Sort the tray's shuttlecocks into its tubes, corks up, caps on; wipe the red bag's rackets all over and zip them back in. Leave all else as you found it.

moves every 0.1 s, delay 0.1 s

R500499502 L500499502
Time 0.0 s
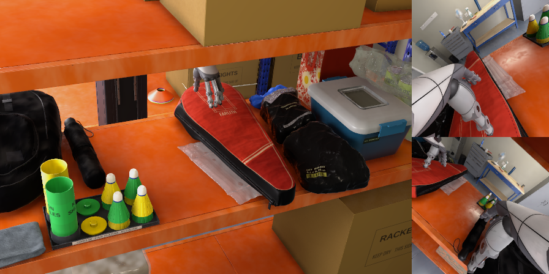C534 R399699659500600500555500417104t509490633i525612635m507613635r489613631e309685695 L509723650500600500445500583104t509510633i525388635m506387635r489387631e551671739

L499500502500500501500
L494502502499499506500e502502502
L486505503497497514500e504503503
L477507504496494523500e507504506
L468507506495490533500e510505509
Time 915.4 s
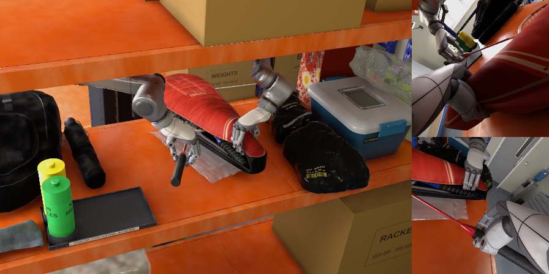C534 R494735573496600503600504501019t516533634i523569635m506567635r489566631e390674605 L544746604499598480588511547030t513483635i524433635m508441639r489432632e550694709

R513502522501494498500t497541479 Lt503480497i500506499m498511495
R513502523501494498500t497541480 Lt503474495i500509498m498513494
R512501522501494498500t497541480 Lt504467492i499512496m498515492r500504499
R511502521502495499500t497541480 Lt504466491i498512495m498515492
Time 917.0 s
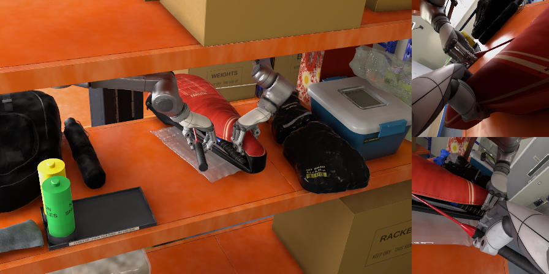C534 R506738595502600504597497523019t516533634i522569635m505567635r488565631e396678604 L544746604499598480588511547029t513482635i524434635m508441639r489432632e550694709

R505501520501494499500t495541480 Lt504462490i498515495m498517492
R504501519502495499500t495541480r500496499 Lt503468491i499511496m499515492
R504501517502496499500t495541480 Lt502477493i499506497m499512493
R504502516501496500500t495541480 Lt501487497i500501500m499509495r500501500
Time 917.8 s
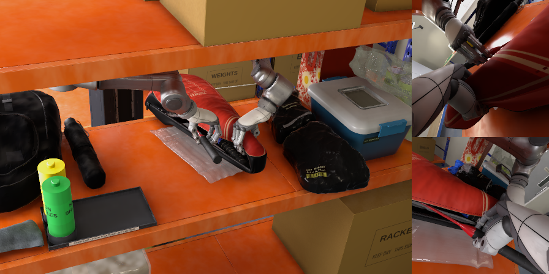C534 R511741608504600507593494536019t516533634i526568635m506567635r489566631e399680604 L544746604499598480588510547021t514477634i524437634m507443638r489433632e550694708

R501500507501498501500t495542480i496477490 Lt501491499m499508496
Rt495542480 Li500501500
Rt495542480m500487495 Lt502484498i500503499m499510495
Rt495542480 Lt503476496i500507498m499512494r500503499
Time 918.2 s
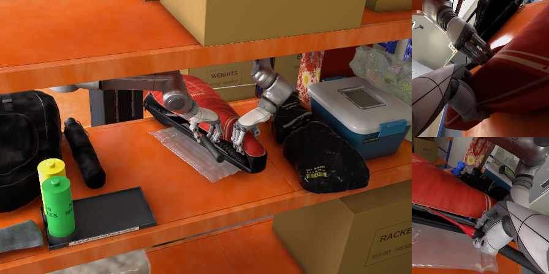C534 R511742610503600507593495537019t516532634i526568635m506567635r489566631e401681603 L544746604499598480588511547031t513484635i525433636m507441639r489432632e550694709

R501500502t495542480 Lt504468493i499512496m498514493r500504498
R502503502502499500500t495542480 Lt504461490i498515495m498516492r500505498
R503505501503499501500t495542480 Lt504465490
R504506500503499501500t495542480 Lt503474492i499507497m498513493r500503499
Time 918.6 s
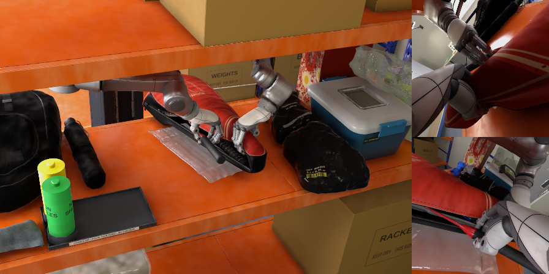C534 R512743610503600509592494538019t516532634i526568635m506567635r489566631e401682603 L544746604499598480588511547011t515470633i524442633m508445637r489434631e550694709

R503505501502499501500t495542480 Lt501484495i500502499m497510495
Rt495542480r500494498 Lt500491498i500499500m498508496r500501500
R500499502t495542480i496476490 Lt500495499i500497501m500507497r499500500
Rt495542480 Lt500495499i500497501m499507497
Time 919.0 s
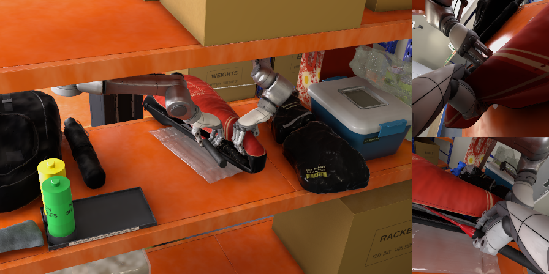C534 R513745610502599511592494538019t516532634i527568635m506567635r489566631e403684603 L544746604499598480588510547013t515471634i524440633m507444637r489434631e550694708

Rt495542480 Lt500494499i501498501m499507497r500501500
Rt495542480i494478490 Lt501492499r500501500
Rt495542480 Li500501500
Rt495542480i494477490 Lt502484498i500504499m499510495
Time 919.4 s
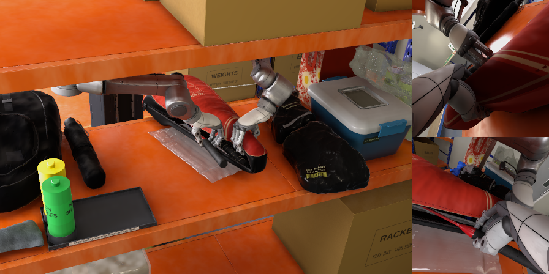C534 R513745610502599511592494538019t516532634i527567635m507567635r489566631e403684603 L544746604499598480588511547028t513483635i525434635m507442639r489432632e550694708

Rt495542480 Lt503477496i499507498m499511494r500503499
R500498502500500500500t497526491i497485495m500492497r500497499 Lt504469493i499511496m498514493r500504499
Rt499505499i500497499m500499500r500499500 Lt504463491i498513496m498515493r500505498
Rt500499500i500501500m500501500r500501500 Lt504465491i499512496m498515493
